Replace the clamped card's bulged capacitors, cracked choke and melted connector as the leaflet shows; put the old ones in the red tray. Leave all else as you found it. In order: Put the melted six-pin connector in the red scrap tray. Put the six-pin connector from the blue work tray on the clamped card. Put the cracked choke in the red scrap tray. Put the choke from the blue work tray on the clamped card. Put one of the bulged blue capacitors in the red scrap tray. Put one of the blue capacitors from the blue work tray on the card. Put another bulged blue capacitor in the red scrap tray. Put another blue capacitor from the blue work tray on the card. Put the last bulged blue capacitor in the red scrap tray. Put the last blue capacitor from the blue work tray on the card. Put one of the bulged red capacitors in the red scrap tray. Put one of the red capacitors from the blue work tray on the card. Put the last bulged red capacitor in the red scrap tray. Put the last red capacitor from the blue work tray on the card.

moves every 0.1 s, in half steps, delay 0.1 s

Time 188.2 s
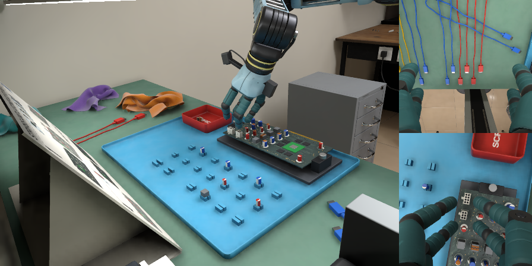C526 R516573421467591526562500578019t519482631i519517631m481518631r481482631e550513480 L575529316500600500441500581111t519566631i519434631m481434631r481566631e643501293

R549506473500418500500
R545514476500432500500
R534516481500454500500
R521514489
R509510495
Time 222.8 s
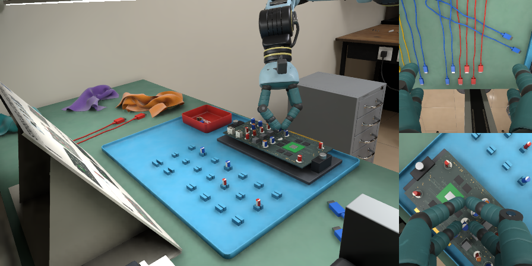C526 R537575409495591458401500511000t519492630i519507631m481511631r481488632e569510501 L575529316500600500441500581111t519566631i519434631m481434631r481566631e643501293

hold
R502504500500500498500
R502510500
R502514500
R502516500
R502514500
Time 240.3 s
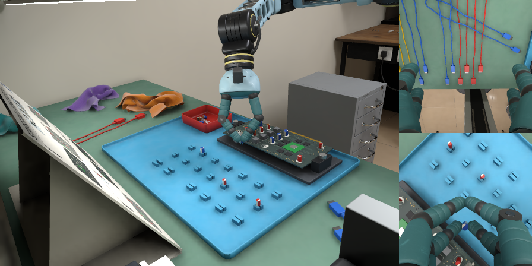C526 R514574397494591458401500513000t519493631i519507631m481510632r481488632e554514486 L575529316500600500441500581111t519566631i519434631m481434631r481566631e643501293

R576508528
R551512520
R530512510
hold
R506504501
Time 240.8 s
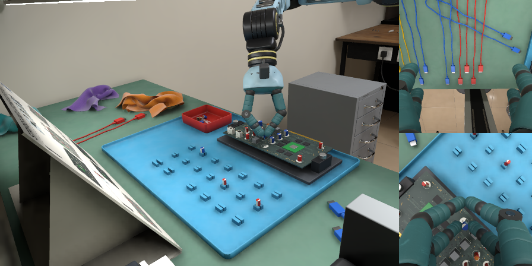C526 R527575402494591458401499512000t519493631i519507631m481510632r481488632e560512494 L575529316500600500441500581111t519566631i519434631m481434631r481566631e643501293

hold
hold
hold
R504504499
R504510499
R504516499
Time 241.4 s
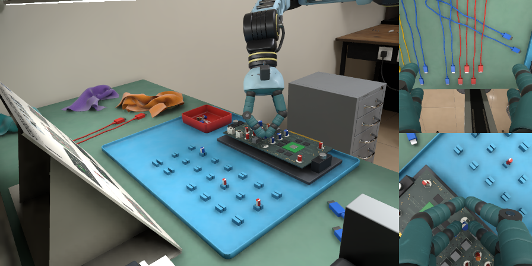C526 R527576402495591458401500512000t519493631i519507631m481510632r481488632e560512494 L575529316500600500441500581111t519566631i519434631m481434631r481566631e643501293

R502516500
R502514500
R502510500
R502508500
R502506500
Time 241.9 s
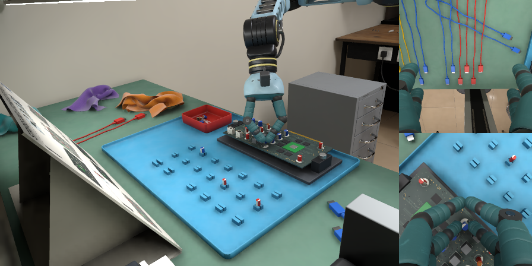C526 R527579402495591458401500512000t519493631i519507631m481510632r481488632e560513494 L575529316500600500441500581111t519566631i519434631m481434631r481566631e643501293

hold
R502504500
hold
R504502499
R504502499
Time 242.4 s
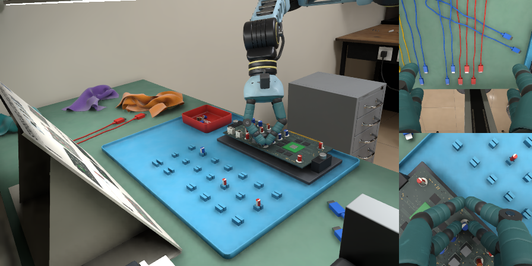C526 R527580402495591458401500512000t519493631i519507631m481510632r481488632e560513493 L575529316500600500441500581111t519566631i519434631m481434631r481566631e643501293

hold
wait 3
R502500500
hold
R502502500
R502502500
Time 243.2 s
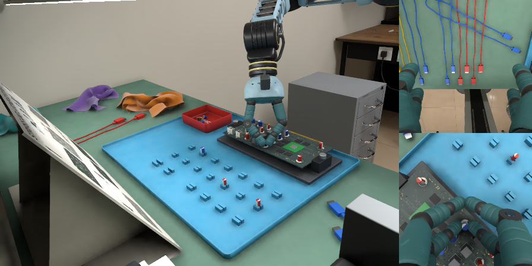C526 R527580402495591458401500512000t519493631i519507631m481510632r481488632e560513493 L575529316500600500441500581111t519566631i519434631m481434631r481566631e643501293

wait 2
Rt500499500i500501500m500498499r500503499
Rt500495500i500505500m500502499r500499499
Rt500492500i500508500m500504499r500497499
Rm500505499
Rm500504500r500497500
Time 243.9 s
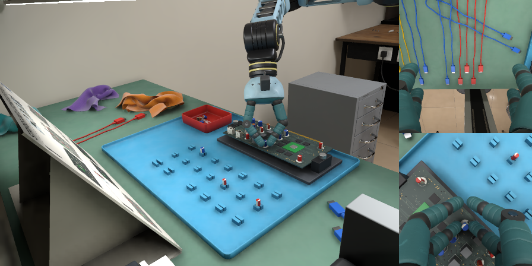C526 R527581402495591458401500512005t519489631i519511631m481512631r481487631e560513493 L575529316500600500441500581111t519566631i519434631m481434631r481566631e643501293

hold
hold
hold
R502492500
R502484500m500500501r500500501
R502474500
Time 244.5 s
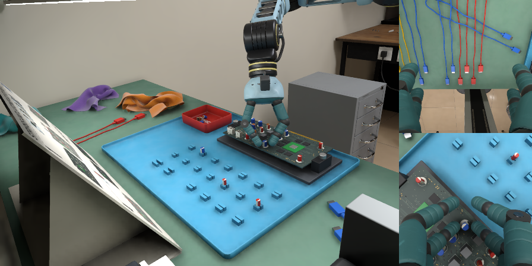C526 R527580402495591458401500512014t519485631i519515631m481515631r481484631e560513493 L575529316500600500441500581111t519566631i519434631m481434631r481566631e643501293

R502470502r500501500
R502466512
R500466528
R497472553
R496480575
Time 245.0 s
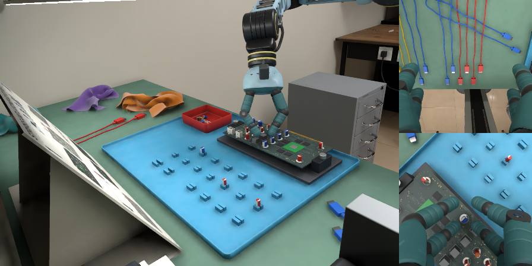C526 R527575404495591458401500512014t519485631i519515631m481515632r481485631e561512495 L575529316500600500441500581111t519566631i519434631m481434631r481566631e643501293

R494490592
R493498598500502500500
R494506590
R495514571
R498516547
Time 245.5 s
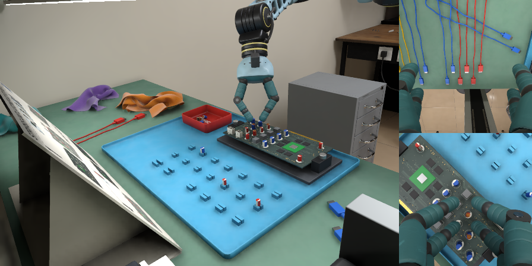C526 R525574421494590458401500513014t519485631i519515631m481515632r481485631e572509504 L575529317500600500441500581111t519566631i519434631m481434631r481566631e643501293

R499514524
hold
R501504504
hold
hold
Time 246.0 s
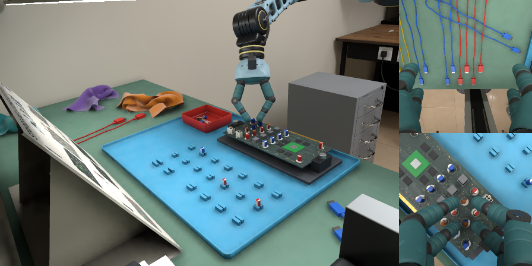C526 R524576425494591458401500513014t519485631i519515631m481515632r481485631e575508506 L575529316500600500441500581111t519566631i519434631m481434631r481566631e643501293

hold
R504508499
R504514497
R504520497
R502518500
R502516500
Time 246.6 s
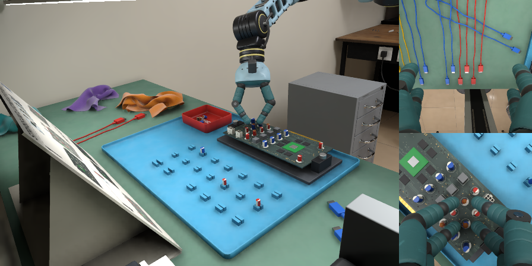C526 R524578425494591458401500513014t519485631i519515631m481515632r481485631e575508505 L575529316500600500441500581111t519566631i519434631m481434631r481566631e643501293

R502510500
R504506499
R504504499
hold
hold
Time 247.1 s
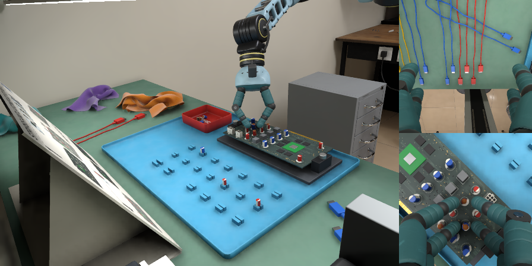C526 R524580425494591458401500513014t519485631i519515631m481515632r481485631e574508505 L575529316500600500441500581111t519566631i519434631m481434631r481566631e643501293

Rt500505500i500496500m500494499r500505500
hold
Rt500505500i500496500m500494499r500505500
Rt500505500i500495500m500499500r500501500
Rt500505500
Rt500505500i500495500
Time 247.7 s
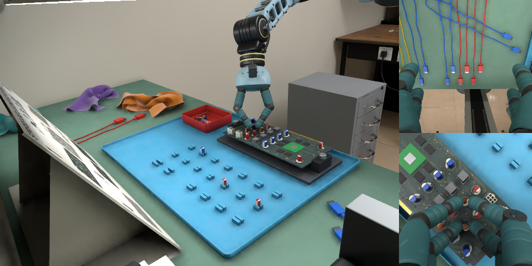C526 R525580425494591458401500513003t519491631i519510631m481512631r481488631e574508505 L575529316500600500441500581111t519566631i519434631m481434631r481566631e643501293

Ri500495500
R502496500t500501499i500498499m500497499r500504499
R502494500
R502488500
R502484500r500503499
R502476500
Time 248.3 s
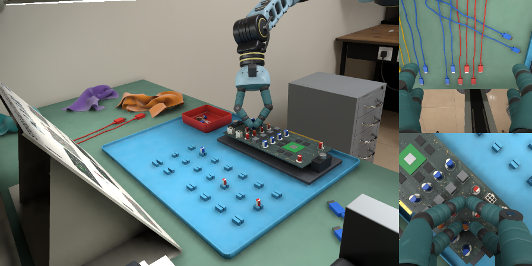C526 R524580425494591458401500513000t519494631i519508631m481512631r481489631e574508505 L575529316500600500441500581111t519566631i519434631m481434631r481566631e643501293

R502472500
R502470500e503506504
R502474500
R502482500
hold
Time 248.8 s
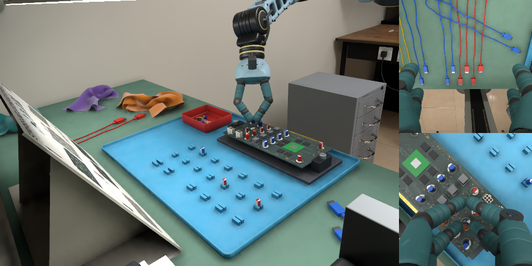C526 R524576425494591458401500513000t519494631i519508631m481512631r481489631e575508506 L575529316500600500441500581111t519566631i519434631m481434631r481566631e643501293

hold
hold
hold
R492492513
R478488531
R459488556
